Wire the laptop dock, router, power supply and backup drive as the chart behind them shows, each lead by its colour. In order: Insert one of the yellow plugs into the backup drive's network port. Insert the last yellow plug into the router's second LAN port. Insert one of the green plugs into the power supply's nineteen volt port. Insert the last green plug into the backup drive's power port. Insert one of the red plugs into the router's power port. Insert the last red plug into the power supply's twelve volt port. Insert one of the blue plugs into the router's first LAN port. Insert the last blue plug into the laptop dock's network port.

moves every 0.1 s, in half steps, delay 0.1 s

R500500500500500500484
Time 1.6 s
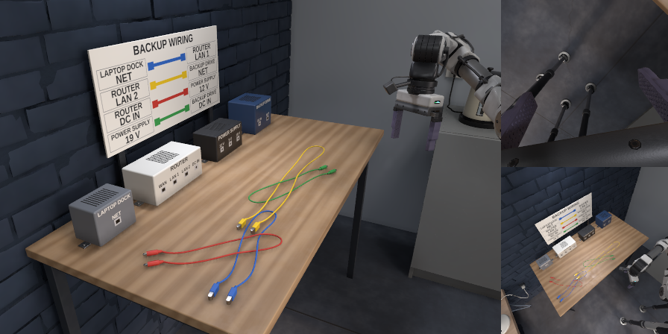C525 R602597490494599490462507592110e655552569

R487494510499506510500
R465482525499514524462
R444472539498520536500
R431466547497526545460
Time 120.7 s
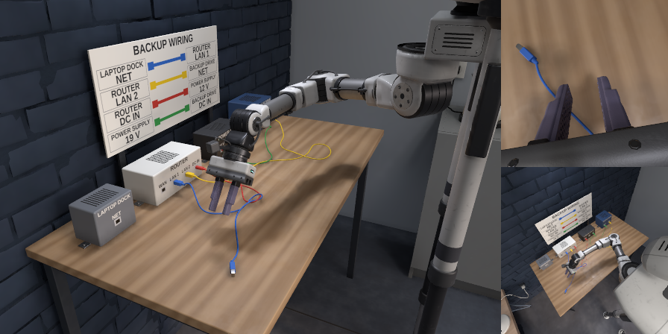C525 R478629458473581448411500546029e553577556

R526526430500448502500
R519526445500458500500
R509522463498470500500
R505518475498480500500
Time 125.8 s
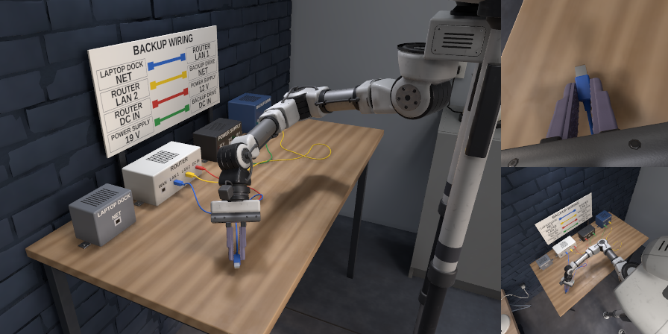C525 R488639431499580441400500502014e536583542

R441438526500562500500e506466515
R429452531498562500500e501476506
R424464534500564500500e494482499
R420474534500564500500e484486488
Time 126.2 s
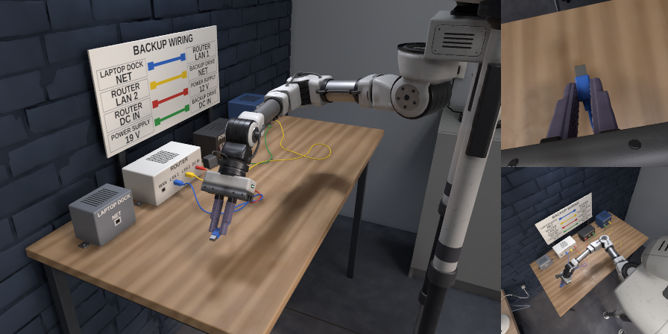C525 R475626437472580448412500547014e537575545

R418482534500564500500
R416490537500564500500
R414498539500564500500
R414506539500562500500
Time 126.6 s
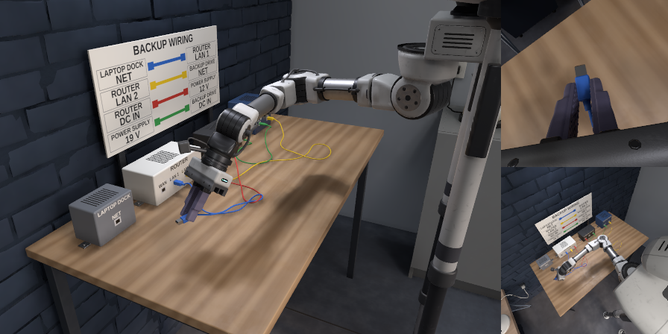C525 R458621445451580467444500583014e533573541

R416512537500562500500
R418520536500564502500
R420528536500564502500
R424538536502564500500
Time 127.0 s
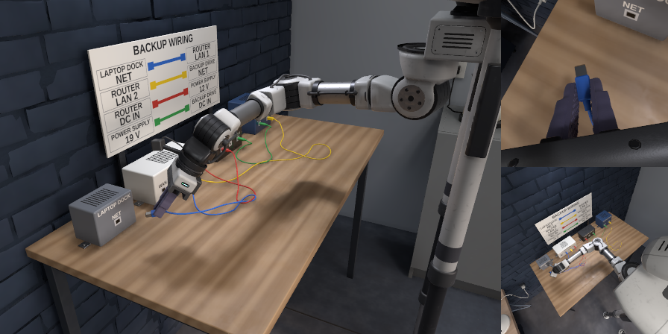C525 R439623453441580492488501599014e525575532

R430546533500562500500
R445546527500554500500
R460542519500542500500
R475534511500528500500
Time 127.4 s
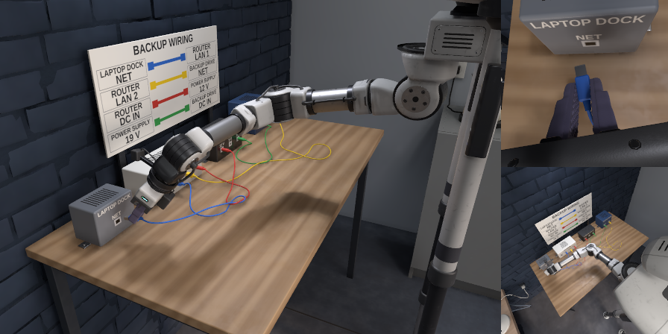C525 R425632461444580519532501595014e517579517

R487524508500518500500
R494512503500510500500
hold
hold
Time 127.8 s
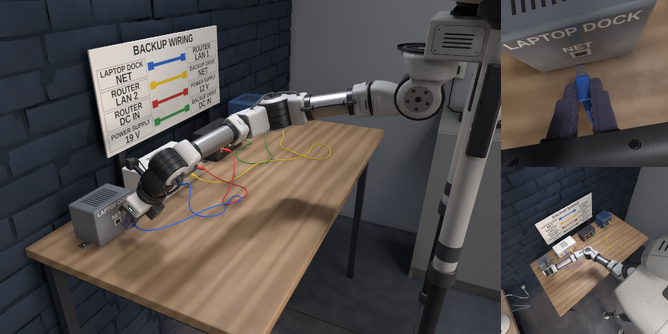C525 R421638463447580528547500588014e515582510

hold
R497502506
R491502511
R489502511
R489500505
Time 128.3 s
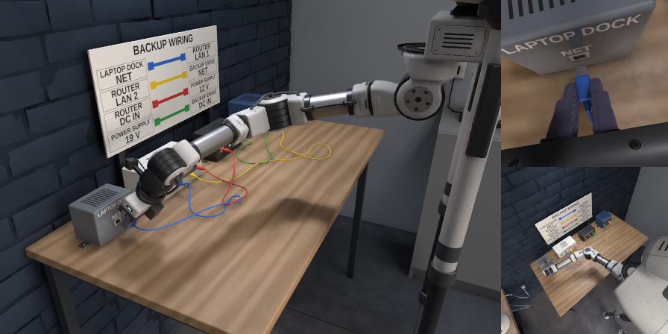C525 R420638464447580528547500588014e515582510

R490500503
R490500503
R493500505
R494500503
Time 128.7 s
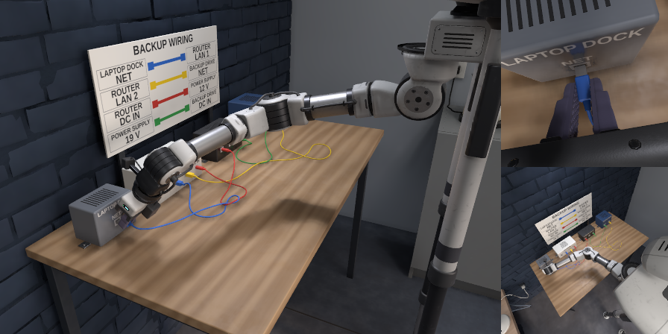C525 R418638465447580528547500588014e515581509

R494500503
hold
hold
R489500505
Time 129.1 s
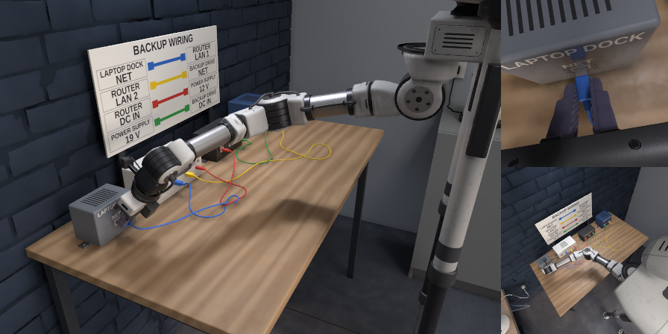C525 R418638465448581528547500588014e514581509

R481500510
R477502511
R475504513
R473504513
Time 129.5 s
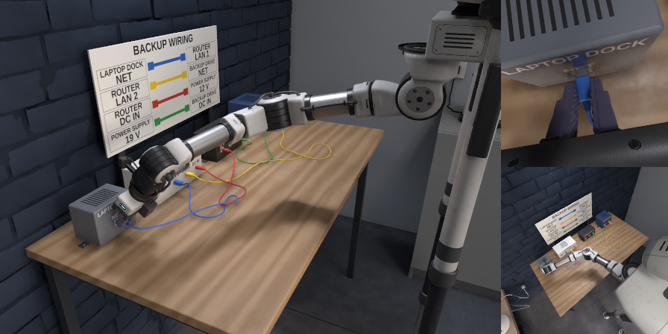C525 R416638466449581528548499588015e514581508

R475504513
hold
R477502511
hold
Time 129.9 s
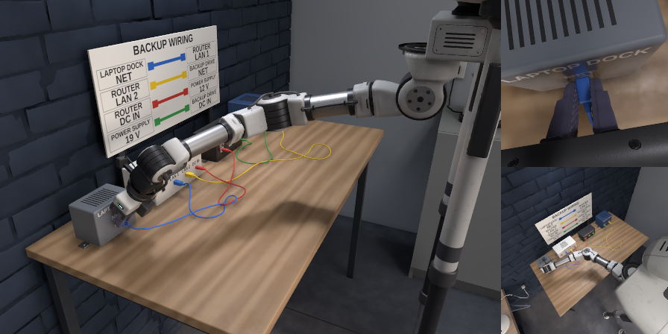C525 R415639467449582527547500588014e514581507

hold
hold
R487498508
R493496505
R498496500
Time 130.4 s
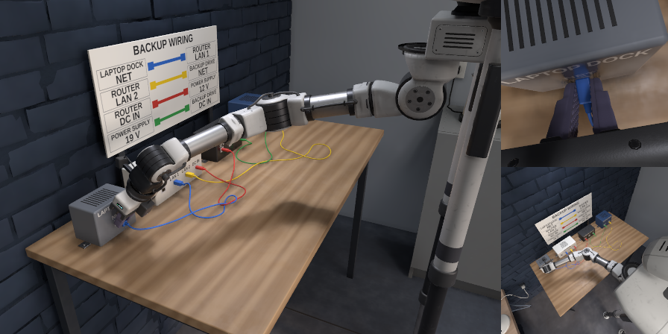C525 R415639467449582527547500588014e514581507

R502494500
R504494498
hold
hold
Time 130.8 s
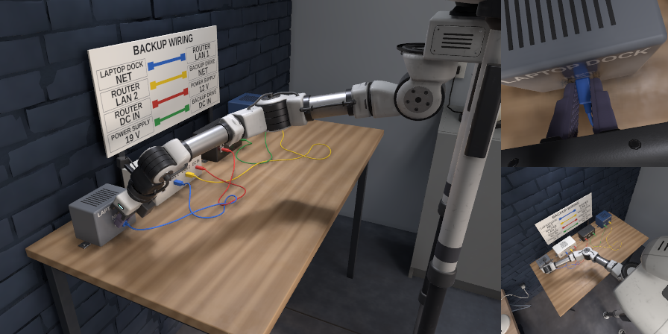C525 R415639467448581528547500588014e514581508

R504494500502500502512
hold
hold
R504494498500500500500
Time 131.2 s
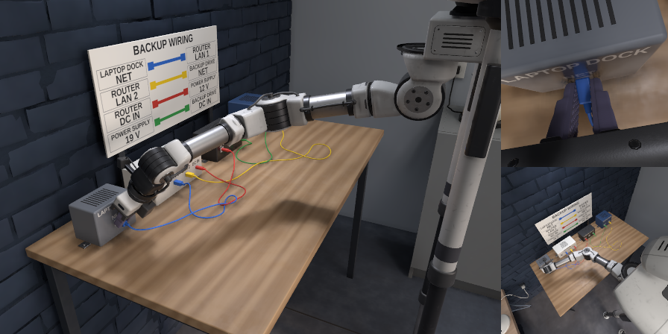C525 R415639467447580528547500588018e514581508

hold
hold
hold
hold
